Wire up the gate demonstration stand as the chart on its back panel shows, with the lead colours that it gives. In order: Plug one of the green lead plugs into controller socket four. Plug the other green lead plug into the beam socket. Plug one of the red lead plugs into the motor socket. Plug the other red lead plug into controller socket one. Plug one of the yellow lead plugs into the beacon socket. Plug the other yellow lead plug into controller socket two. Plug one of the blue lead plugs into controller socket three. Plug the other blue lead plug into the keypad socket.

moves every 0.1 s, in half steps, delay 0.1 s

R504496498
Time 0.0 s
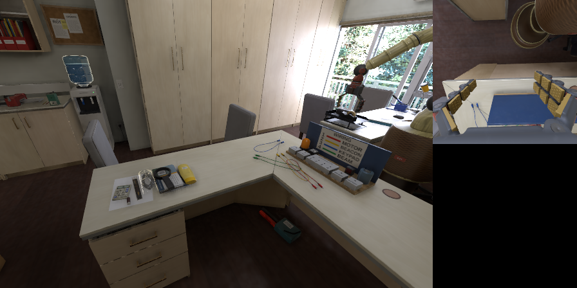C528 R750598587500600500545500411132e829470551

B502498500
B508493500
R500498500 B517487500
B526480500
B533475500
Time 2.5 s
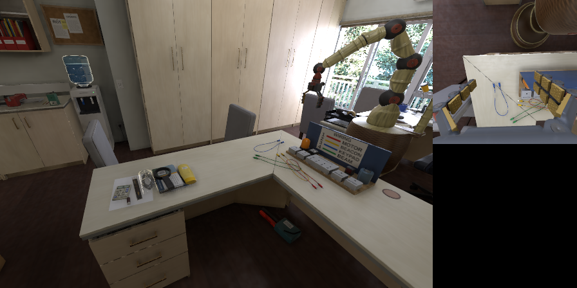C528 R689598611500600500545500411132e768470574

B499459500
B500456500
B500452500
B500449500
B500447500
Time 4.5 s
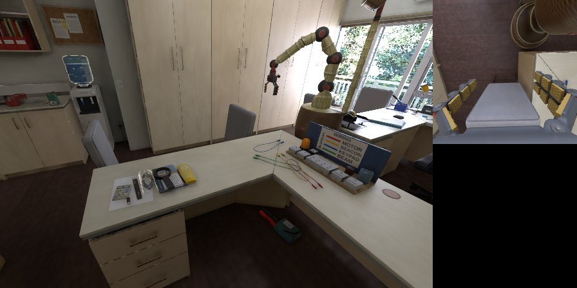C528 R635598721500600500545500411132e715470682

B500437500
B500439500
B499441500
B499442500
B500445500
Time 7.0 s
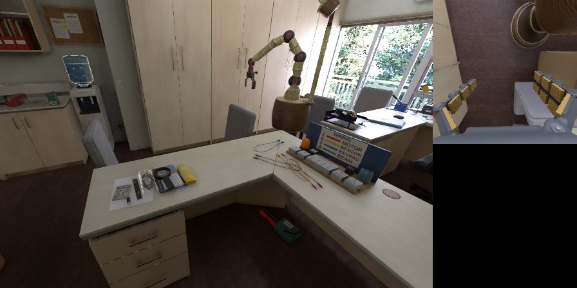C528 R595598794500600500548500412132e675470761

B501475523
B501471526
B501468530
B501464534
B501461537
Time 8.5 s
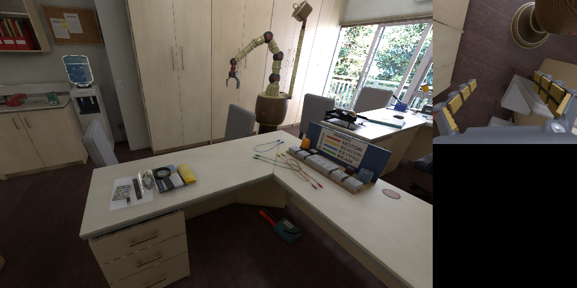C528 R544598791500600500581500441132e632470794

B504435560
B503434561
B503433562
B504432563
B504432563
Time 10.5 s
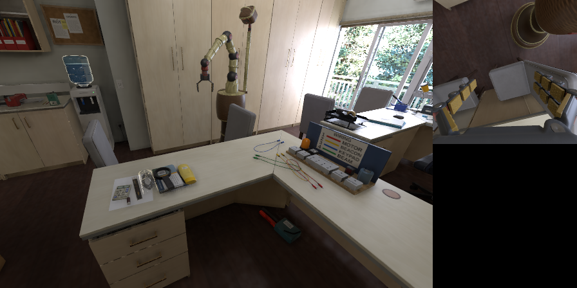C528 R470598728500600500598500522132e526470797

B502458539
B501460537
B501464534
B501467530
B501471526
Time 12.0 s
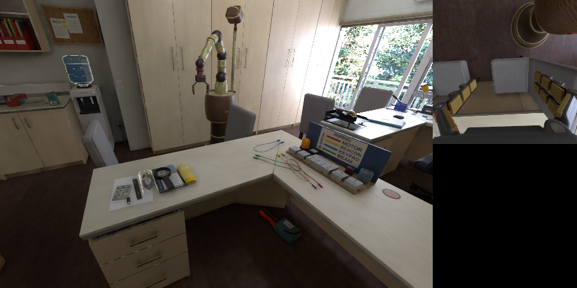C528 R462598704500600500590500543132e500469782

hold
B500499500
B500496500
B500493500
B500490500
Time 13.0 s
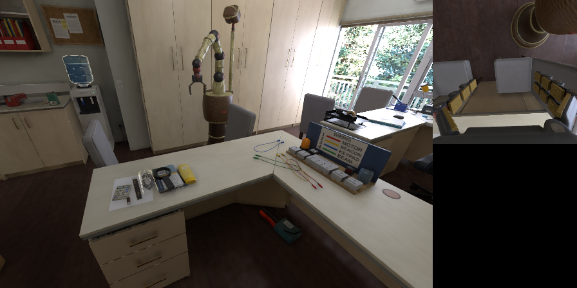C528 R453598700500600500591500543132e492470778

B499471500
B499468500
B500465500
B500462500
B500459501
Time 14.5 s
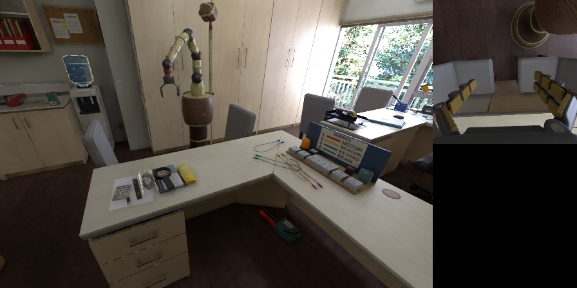C528 R391598671500600500590500543132e431470750

B500437501
B500436501
B500434500
B499433500
B499433500
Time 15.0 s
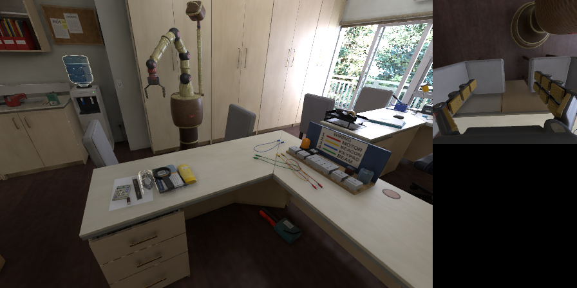C528 R361598657500600500590500543132e401470736

B499433500
B499432500
B499431500
B500431500
B500431501
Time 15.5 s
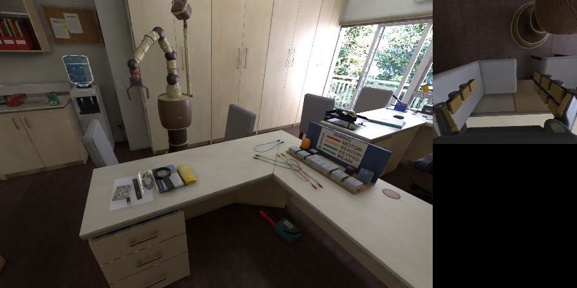C528 R329598642500600500590500543132e369470722

B500431501
B499431500
B499432500
B499432500
B500433500
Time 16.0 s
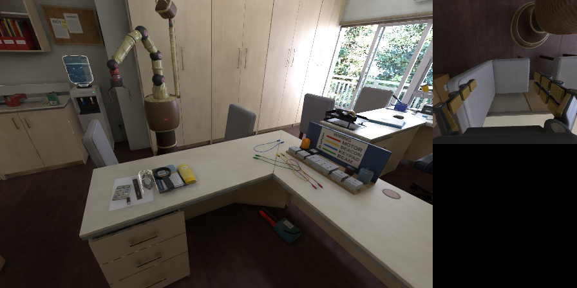C528 R296598627500600500590500543132e337470707

B500434500
B499435500
B499436501
B500438501
B500439500
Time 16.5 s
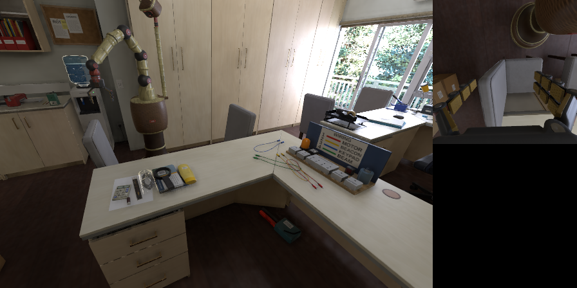C528 R266598613500600500590500543132e306470693

B499441500
B499442500
B499444500
B500446500
B500448500
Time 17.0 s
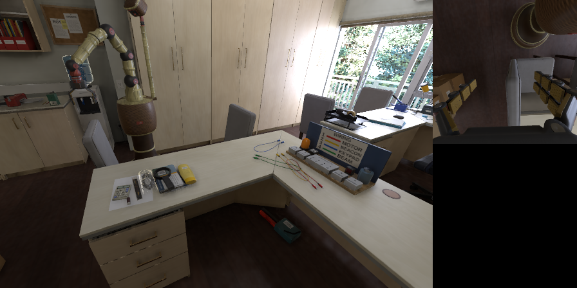C528 R238598600500600500590500543132e278470680

B500451500
B499453500
B499455501
B500458501
B500461500
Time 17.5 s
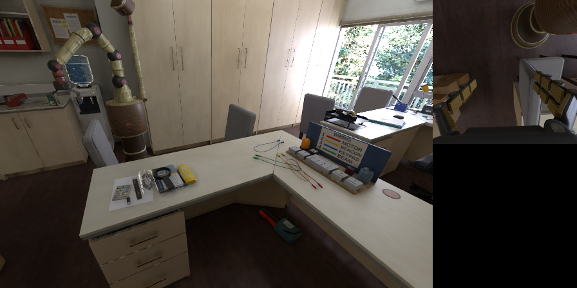C528 R216598590500600500590500543132e255470669

B500463500
B500466500
B500469500
B499472500
B499475500
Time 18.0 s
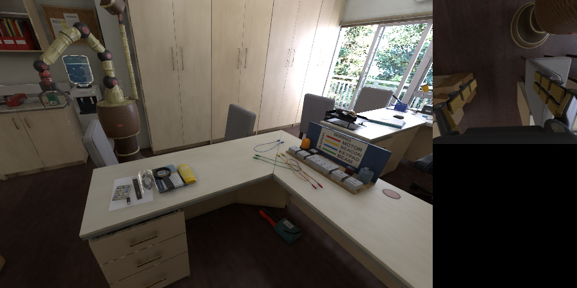C528 R200598582500600500590500543132e238470661

B500478500
B500481500
B500485500
B500488500
B500491500
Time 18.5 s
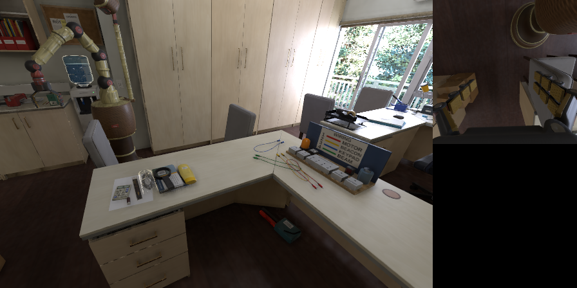C528 R190598578500600500590500543132e228470656

B500494500
hold
hold
hold
B500499501
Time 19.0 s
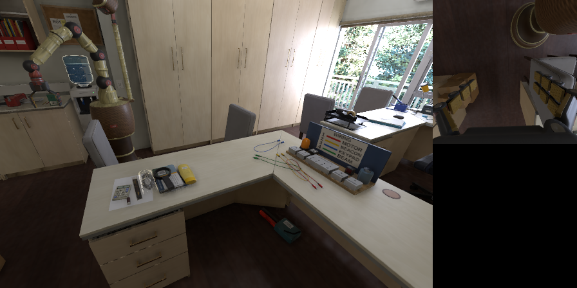C528 R189598577500600500590500543132e226470655

B500497504
B499493509
B499488514
B499483519
B499479524
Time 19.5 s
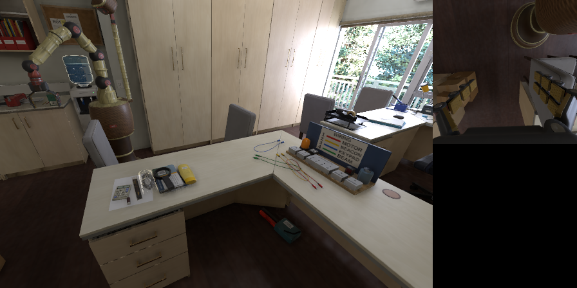C528 R189598574500600500589500546132e224470654

B498475530
B498471535
B498467539
B498463543
B498459547
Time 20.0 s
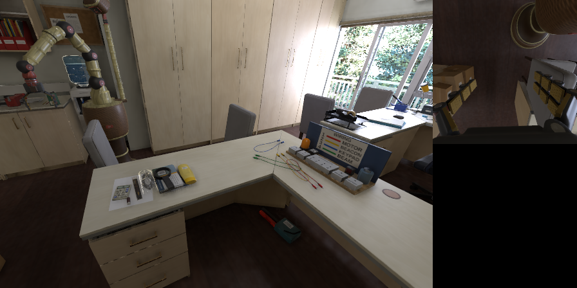C528 R190598564500600500583500556132e216470647

B499456551
B499453555
B498450559
B498447562
B498445565
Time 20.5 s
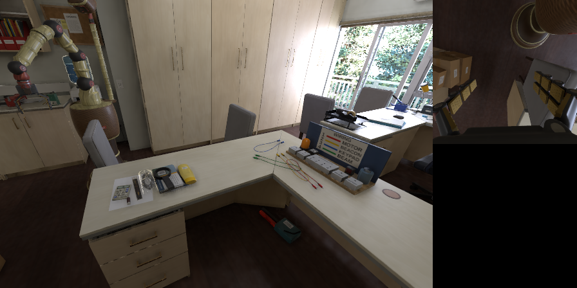C528 R194598546500600500570500571132e204470634

B498443567
B499441569
B499439571
B499437573
B498436574
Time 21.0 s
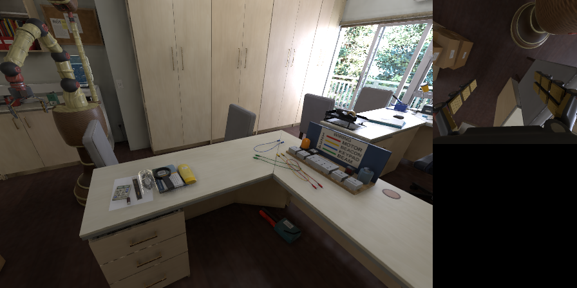C528 R205598526500600500550500586132e193470614

B499436575
B499436575
B499436576
B499436575
B499436574
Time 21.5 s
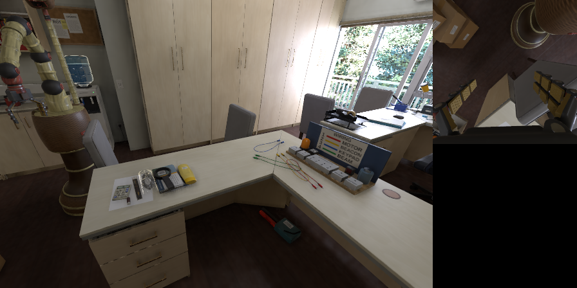C528 R222598508500600500525500597132e186470589

B498437573
B498438572
B499440571
B499442569
B499444566
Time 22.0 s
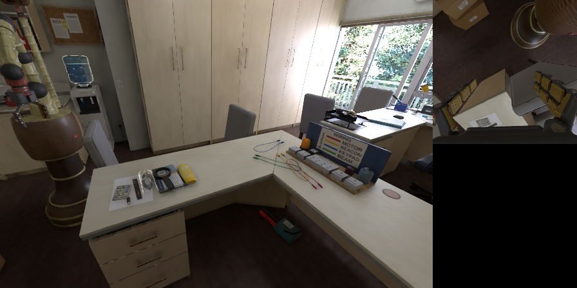C528 R242598495500600500499500600132e187470564

B498446563
B498449560
B498452556
B499454553
B498458549
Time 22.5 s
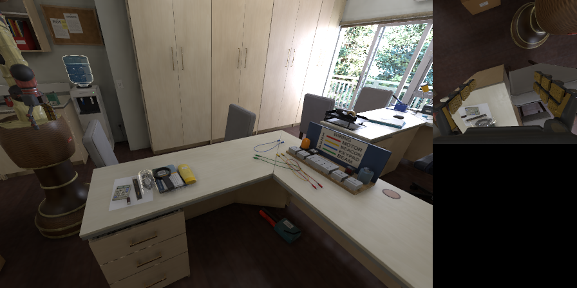C528 R260598488500600500478500597132e192470544

B498461545
B498465541
B499469537
B499473532
B499477526
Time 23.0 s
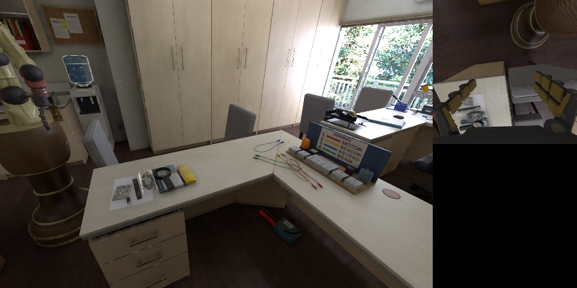C528 R274598486500600500463500593132e198470530

B499482521
B499486516
B499490512
B499495507
B500498502
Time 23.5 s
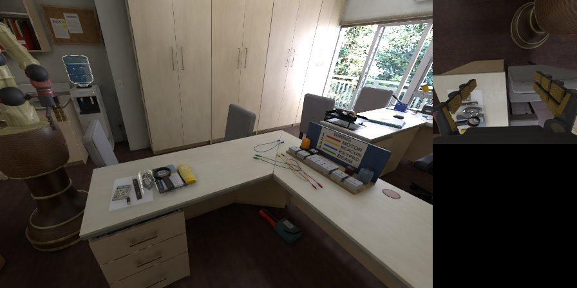C528 R280598486500600500457500590132e202469524

B500497500
B500493499
B500489500
B500485500
B500482500
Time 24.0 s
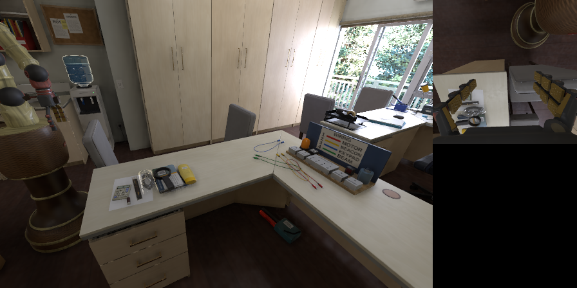C528 R282598483500600500457500590132e204470521

B500478500
B500474500
B500470500
B500467500
B500464500
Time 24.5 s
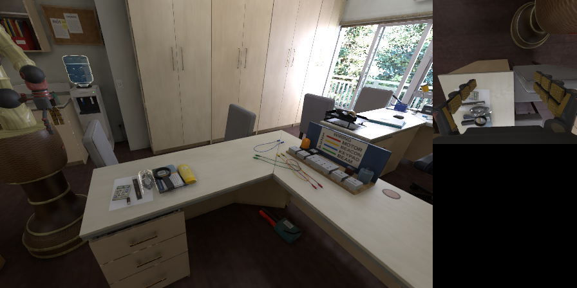C528 R287598472500600500457500590132e209470510

B500460499
B500457499
B500454500
B500451500
B500448500
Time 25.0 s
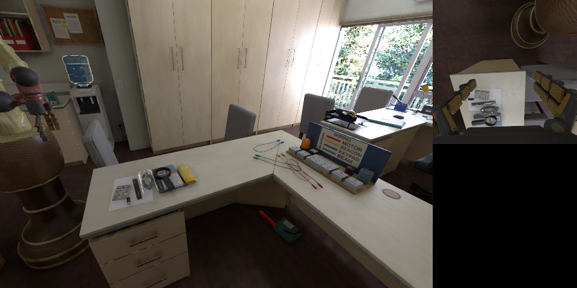C528 R297598452500600500457500590132e218470491

B500446500
B500444500
B500442500
B500440500
B500438499
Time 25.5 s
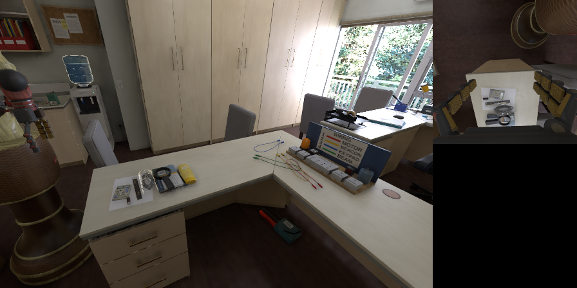C528 R309598425500600500457500590132e230470466

B500436499
B500434500
B500433500
B500433500
B500432500
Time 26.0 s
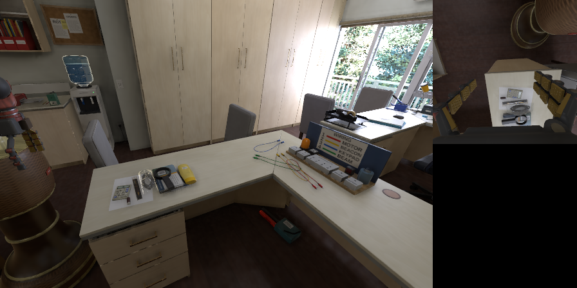C528 R323598394500600500457500590132e244470435

B500432500
B500431500
B500431499
B500431499
B500432500
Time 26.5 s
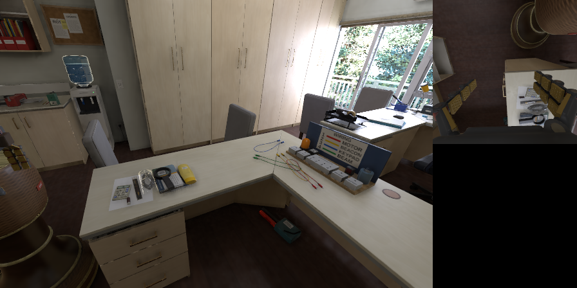C528 R338598362500600500457500590132e259470403

B500433500
B500433500
B500434500
B500435500
B500437500
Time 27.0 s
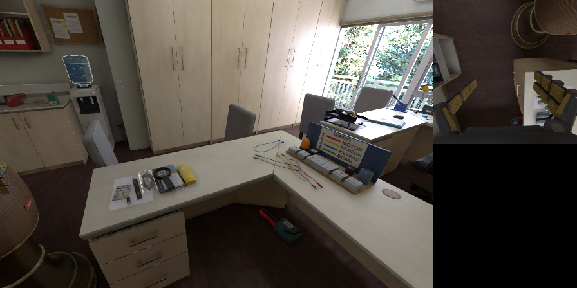C528 R353598331500600500457500590132e274470372

B500439500
B500441499
B500442499
B500445500
B500447500
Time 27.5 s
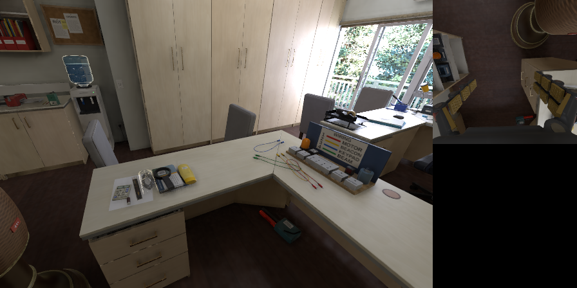C528 R366598302500600500458500591132e287470343

B500450500
B500452500
B500456500
B500459500
B500462500
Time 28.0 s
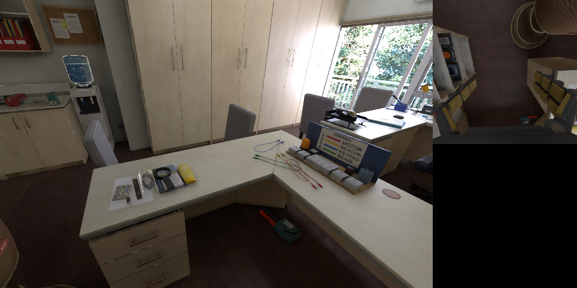C528 R377598280500600500458500591132e298470320

B500465500
B500468500
B500472500
B500475500
B500479500
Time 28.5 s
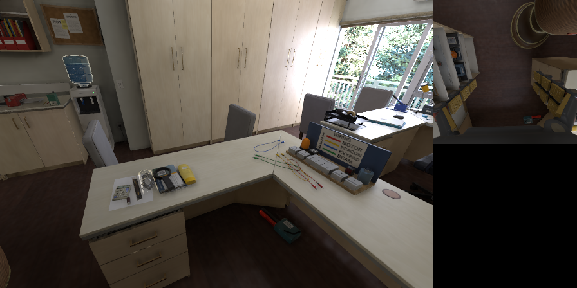C528 R384598264500600500458500591132e305470304

B500483500
B500487500
B500491500
B500495500
B500497501
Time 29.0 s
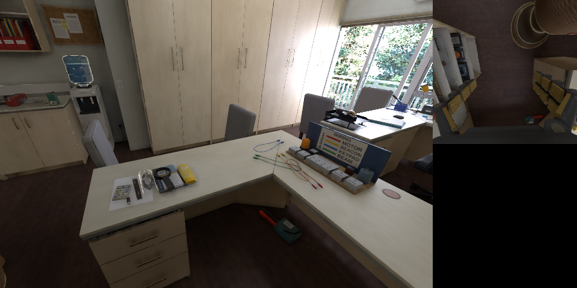C528 R387598258500600500458500591132e309469296

B503495505
B507488512
B512480520
B516473528
B521467536
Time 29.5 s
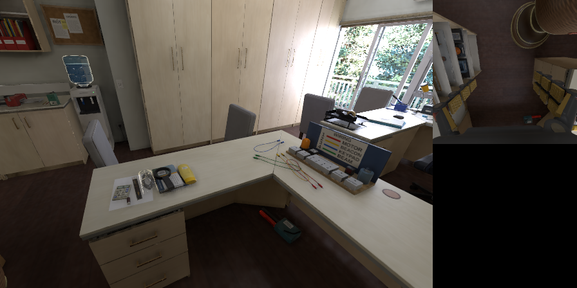C528 R394598259501600500454501589132e314470293

B525461542
B529455548
B532450553
B535446558
B537443561
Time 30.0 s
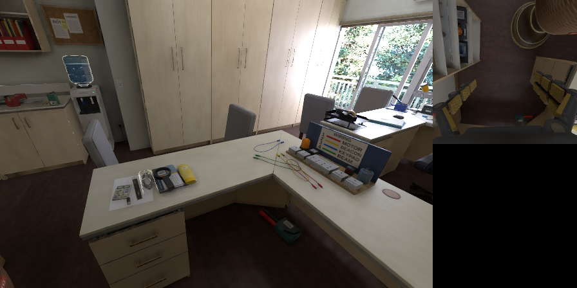C528 R424598266501600500440500580132e337470288

B539440564
B540439566
B541438566
B541438566
B540439565
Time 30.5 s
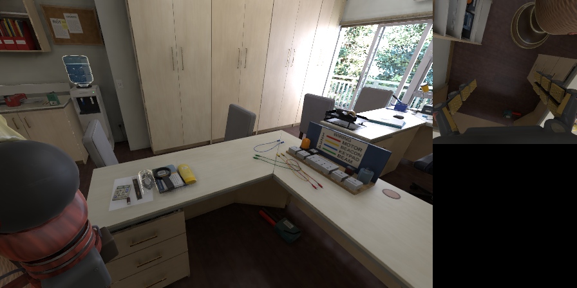C528 R462598285500600500423500564132e372470285

B539442563
B537445559
B534448555
B530452551
B527457546
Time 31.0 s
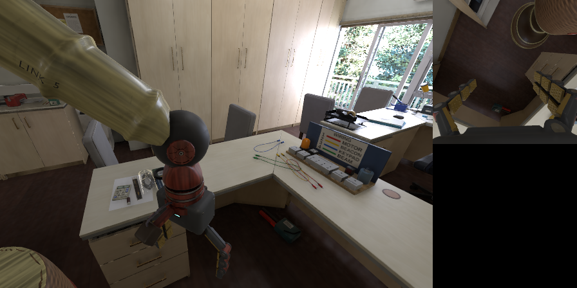C528 R493598310500600500411500545132e405469291

B523463539
B519470532
B515476525
B510483517
B505491509
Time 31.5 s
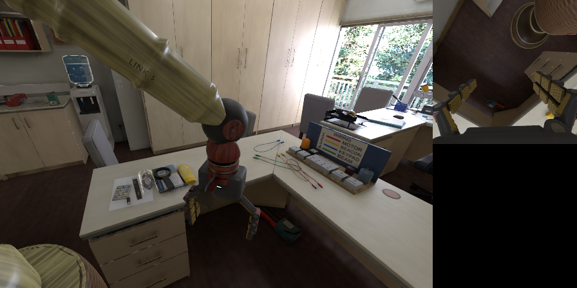C528 R508598326500600500406500534132e424469298

hold
hold
hold
hold
hold
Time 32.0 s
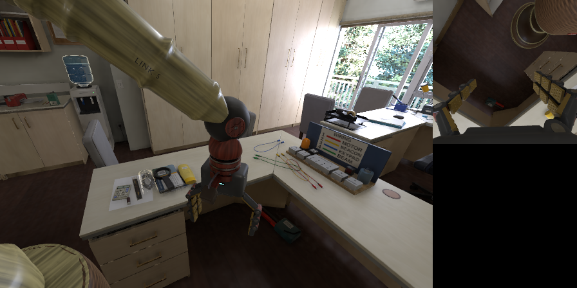C528 R508598328501600500406500533132e427469299

hold
hold
hold
B501500500
B503498500
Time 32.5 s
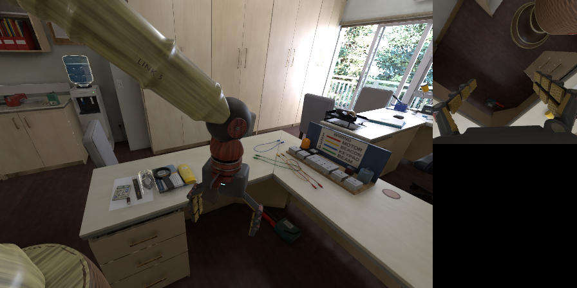C528 R509598328500600500406500533132e427470299

B505496500
B508494500
B512492500
B516489500
B518487500
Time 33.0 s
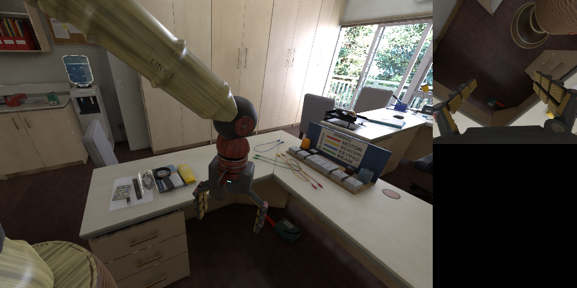C528 R513598330500600500406500533132e431470301

B521486500
B524484500
B527482500
B529480500
B531478500
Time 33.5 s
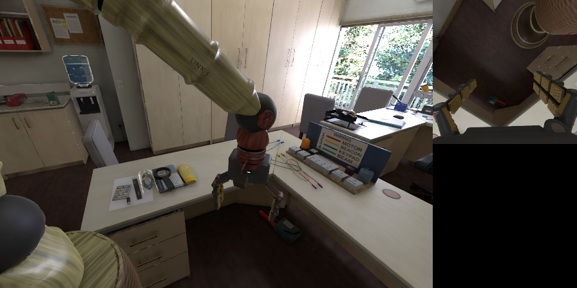C528 R525598339500600500406500533132e442470309

B534476500
B537475500
B539474500
B540472500
B542470500
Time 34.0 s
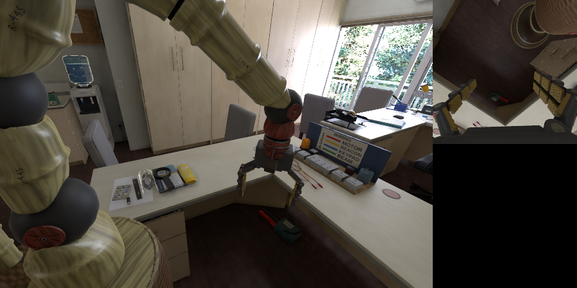C528 R543598352500600500406500533132e459470322

B544469500
B546469500
B547468500
B549467500
B550466500
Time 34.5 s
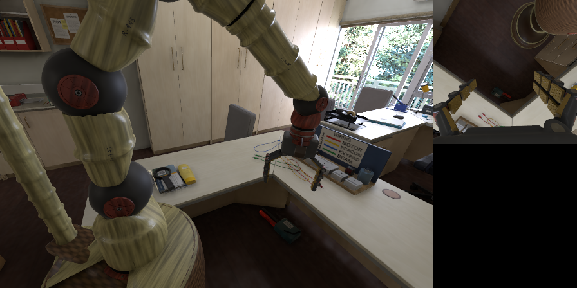C528 R566598369500600500406500533132e482470338

B550465500
B551465500
B552464500
B552464500
B551464500
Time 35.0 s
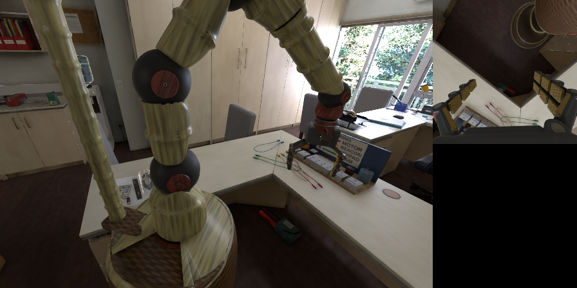C528 R592598388500600500406500533132e508470357

B551465500
B551465500
B551465500
B551465500
B550466500
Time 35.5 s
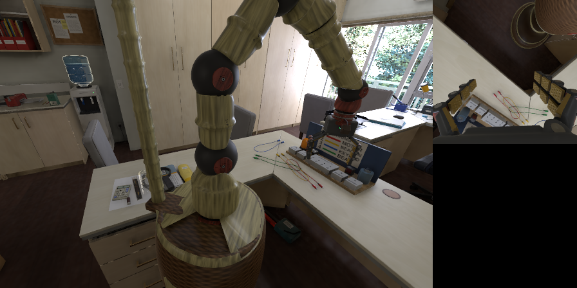C528 R618598407500600500406500533132e534470376

B548467500
B547467500
B546468500
B544470500
B543471500
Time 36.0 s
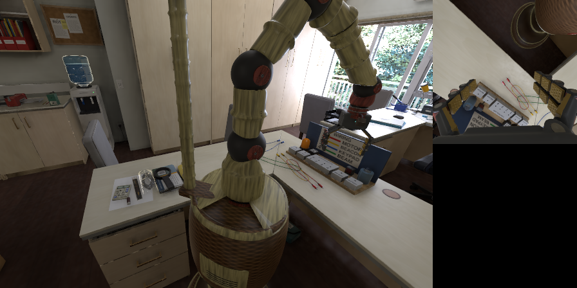C528 R643598424500600500406500533132e559470394

B541472500
B539473500
B536475500
B534476500
B532478500
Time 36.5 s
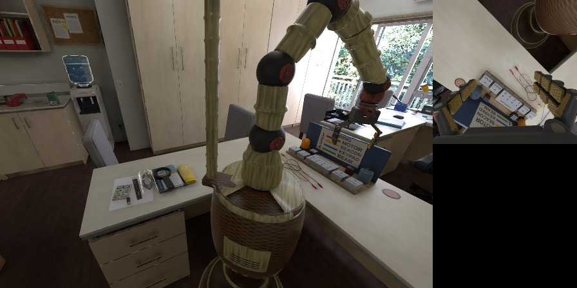C528 R663598439500600500406500533132e579470408

B529480500
B526482500
B524484500
B521485500
B518487500
